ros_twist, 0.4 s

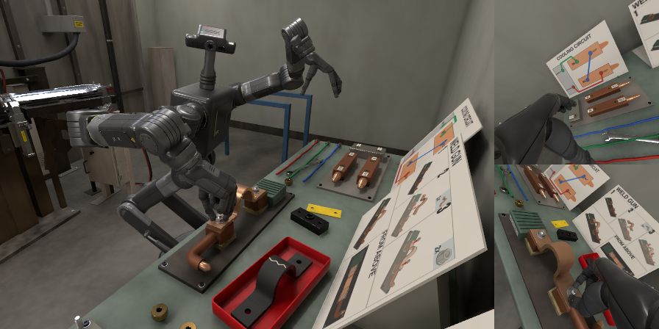R 333 -601 78, -1 0 -100, 97 25 -1, 4, tips 15 34 124, 15 61 125, 6 44 65, -10 42 57, -22 40 52. L 502 -45 267, 0 0 -100, -100 0 0, 96, tips 15 12 123, 21 -106 124, 4 -106 125, -13 -107 122, -28 -104 102. Base. Camera 538 -1095 437, -25 88 -40, 96 28 1

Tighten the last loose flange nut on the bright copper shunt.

right_twist: {linear: {x: 0.000, y: 0.002, z: 0.000}, angular: {x: 0.00, y: 0.00, z: -1.66}}
right_gripper: {position: 0.000}
right_thumb: {thumb_x: 0.000, thumb_y: 0.000, thumb_z: 0.000}
right_index: {index_x: 0.000, index_y: 0.000, index_z: 0.000}
right_middle: {middle_x: 0.000, middle_y: 0.003, middle_z: -0.001}
right_ring: {ring_x: 0.000, ring_y: 0.003, ring_z: -0.003}
right_little: {little_x: -0.001, little_y: 0.002, little_z: -0.002}
left_twist: {linear: {x: -0.001, y: 0.001, z: 0.000}, angular: {x: 0.00, y: 0.00, z: 0.00}}
left_gripper: {position: 0.096}
left_thumb: {thumb_x: 0.000, thumb_y: 0.000, thumb_z: 0.000}
left_index: {index_x: 0.000, index_y: 0.000, index_z: 0.000}
left_middle: {middle_x: 0.000, middle_y: 0.000, middle_z: 0.000}
left_ring: {ring_x: 0.000, ring_y: 0.000, ring_z: 0.000}
left_little: {little_x: 0.000, little_y: 0.000, little_z: 0.000}
cmd_vel: {linear: {x: 0.000, y: 0.000}, angular: {z: 0.002}}
